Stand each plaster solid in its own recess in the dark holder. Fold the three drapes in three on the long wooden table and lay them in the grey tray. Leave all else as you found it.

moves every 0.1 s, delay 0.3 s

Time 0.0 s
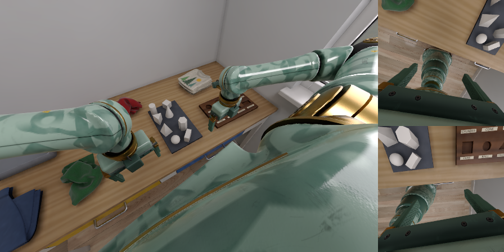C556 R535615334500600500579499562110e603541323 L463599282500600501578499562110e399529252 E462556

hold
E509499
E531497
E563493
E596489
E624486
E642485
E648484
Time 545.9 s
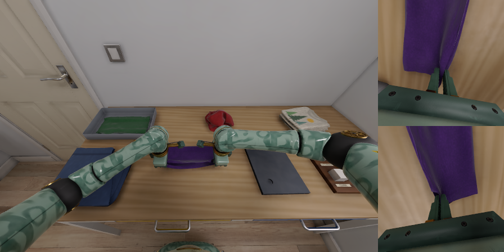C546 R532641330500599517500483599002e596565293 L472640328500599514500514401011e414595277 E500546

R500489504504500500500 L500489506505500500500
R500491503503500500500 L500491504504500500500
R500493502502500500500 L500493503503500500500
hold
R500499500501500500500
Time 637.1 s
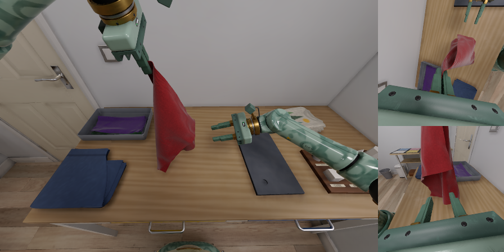C546 R524597334407536507500480598041e615575270 L473536337510591539501539408002e406518297 E500546

hold
hold
hold
hold
hold
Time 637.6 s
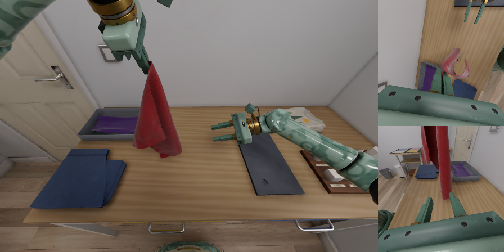C546 R524597334407536507500480598041e615575270 L473536337510591539501539408002e406518297 E500546

hold
hold
hold
hold
hold
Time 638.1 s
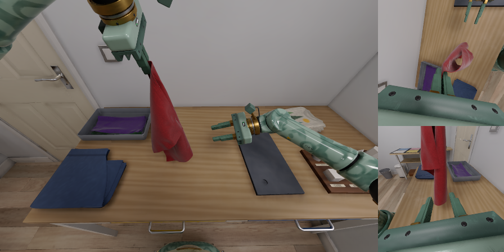C546 R524597334407536507500480598041e615575270 L473536337510591539501539408002e406518297 E500546

hold
hold
hold
hold
hold
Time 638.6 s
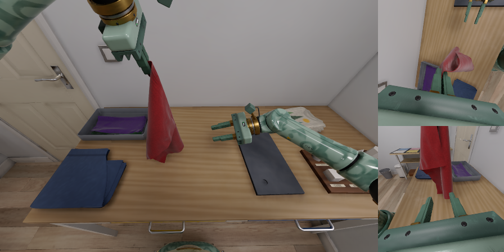C546 R524597334407536507500480598041e615575270 L473536337510591539501539408002e406518297 E500546

hold
hold
hold
hold
hold
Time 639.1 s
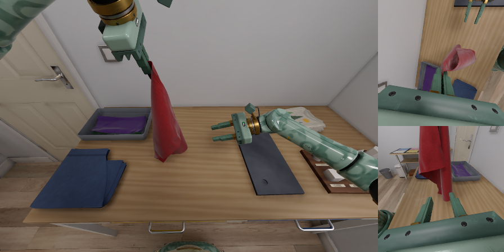C546 R524597334407536507500480598041e615575270 L473536337510591539501539408002e406518297 E500546

hold
hold
hold
hold
hold
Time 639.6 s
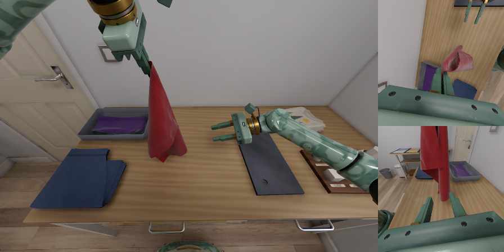C546 R524597334407536507500480598041e615575270 L473536337510591539501539408002e406518297 E500546

hold
hold
hold
hold
hold
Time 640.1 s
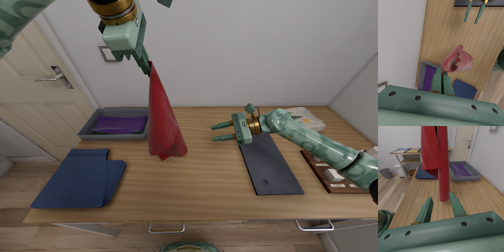C546 R524597334407536507500480598041e615575270 L473536337510591539501539408002e406518297 E500546

hold
hold
hold
hold
hold
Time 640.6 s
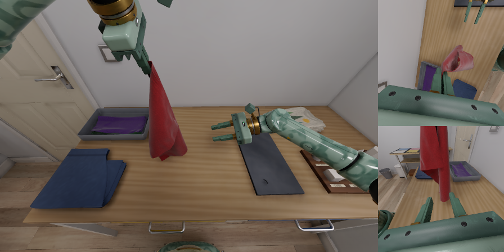C546 R524597334407536507500480598041e615575270 L473536337510591539501539408002e406518297 E500546

hold
hold
hold
hold
hold
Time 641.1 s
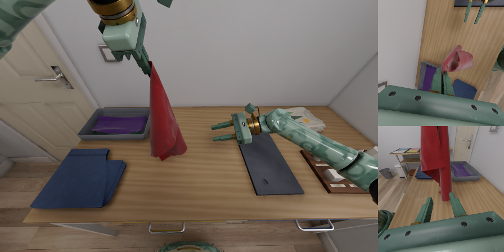C546 R524597334407536507500480598041e615575270 L473536337510591539501539408002e406518297 E500546

hold
hold
hold
hold
hold
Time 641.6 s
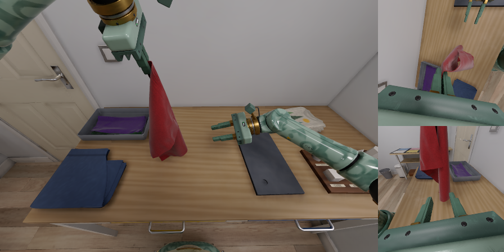C546 R524597334407536507500480598041e615575270 L473536337510591539501539408002e406518297 E500546

hold
hold
hold
hold
hold
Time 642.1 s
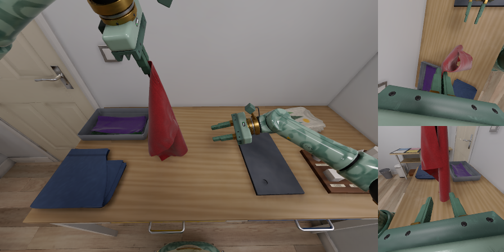C546 R524597334407536507500480598041e615575270 L473536337510591539501539408002e406518297 E500546

hold
hold
hold
hold
hold
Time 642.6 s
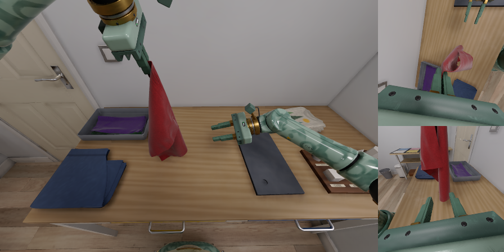C546 R524597334407536507500480598041e615575270 L473536337510591539501539408002e406518297 E500546

hold
hold
hold
hold
hold
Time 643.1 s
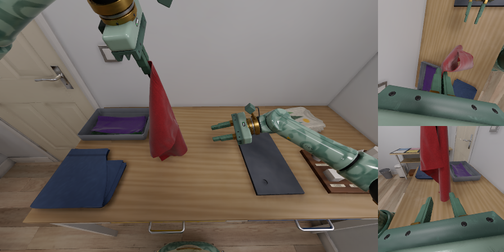C546 R524597334407536507500480598041e615575270 L473536337510591539501539408002e406518297 E500546

hold
R501501499500499500500 L502503498500500501500
R502503499499498500500 L504507498500501501500
R504505499 L506512497499501502500
R506507498498498500500 L508515497499501502500e507508505
R507507497498498500500 L509516496499501503500e508509506
R507507497498498500500 L510515496500502503500
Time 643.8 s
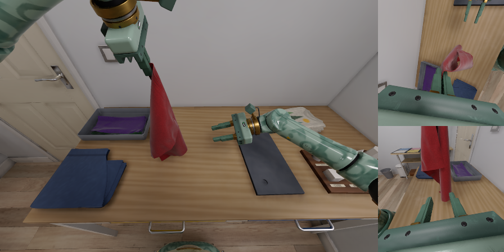C546 R524597334407536505498481598041e615576271 L474538337509592539499539408002e407519297 E500546

R506507498498498500500 L510514496500502503500
R506508498498497499500 L511514496499501502500
R506508498498497499500 L511513496499501502500
R507508498498498500500 L512513496499502503500
R506507497498498500500 L513512495500502503500
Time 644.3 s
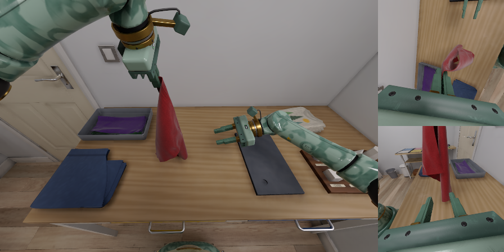C546 R528601333407536501495485599041e615576270 L479546335505592538495538408002e411523300 E500546

R506507497499497500500 L513512495500501503500
R506507498499497500500 L513511495499501502500
R507508498498498499500 L513511496499501502500
R507507498498498499500 L514510495499502503500
R507507497498498500500 L515509494500502503500
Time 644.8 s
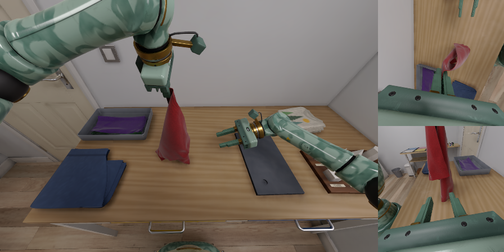C546 R531606332407536495490488599041e614577271 L486553333502593537491537407002e417524303 E500546

R506507497498498500500 L516508494500501503500
R506507497498497499500 L516507494499501502500
R506507498498497499500 L516507495499502502500e518504504
R506507498498498500500 L516507494499502503500
R506508498498498500500 L517506494
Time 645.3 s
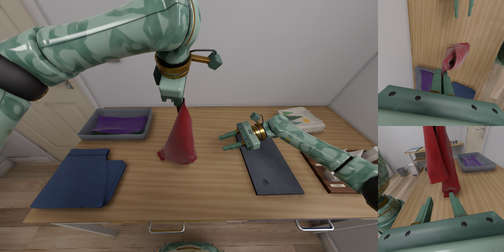C546 R535610331408537490486491599041e613578271 L494558331498593536487535407002e426524304 E500546

R507507498499497500500e495506500 L518505494500501502500
R507507498499497500500e494507500 L519505493500502503500
R506507498498498499500e494506500 L519504494500502503500
R506507498498498499500e495505500 L519503493500501503500
R506508497498498500500e495505501 L519504493499501502500
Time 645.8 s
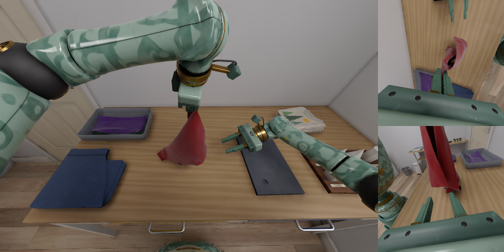C546 R538613330408537484481494598041e611580271 L503562328494594534483533407002e436524306 E500546

R507507497498498500500e495505501 L520503493499501502500
R506507498498497500500e494505501 L521502493500502502500
R505506498e494505502 L519501493500502502500
R505505498499498499500e496504501 L516500494500501502500
R504503499 L512499496500501502500
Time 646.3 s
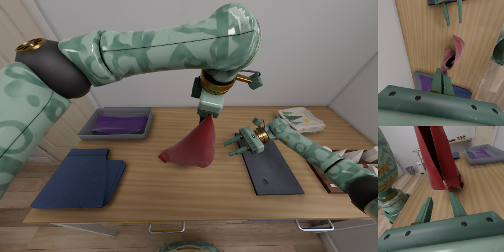C546 R542618329409536480477498597041e608583272 L513564325490594533479531407002e448523305 E500546

R502503499499499500500 L509500497
L505500498
hold
hold
hold
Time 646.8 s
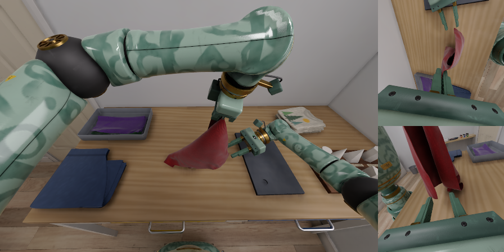C546 R544620328410536476475500597041e607584272 L520564322488593533476530408002e455522303 E500546

hold
hold
hold
R500500499
hold
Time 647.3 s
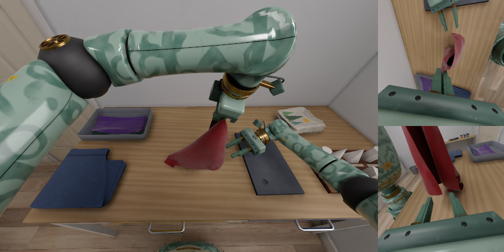C546 R544620328410536476475500597041e607584272 L521564322488593533476530408002e455522303 E500546

hold
hold
hold
hold
hold
